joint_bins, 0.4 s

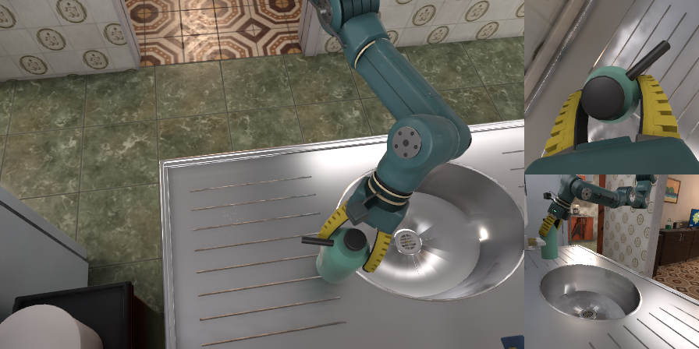R joints 4 18 61 16 -25 -79 -120, 547 -194 151, 23 -44 -87, -89 -46 0, 68. Torso joints 361. Base. Camera 625 -429 787, -38 25 -89, 48 88 4

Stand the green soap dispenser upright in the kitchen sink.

126 125 131 130 128 127 126 161 128 128 128 128
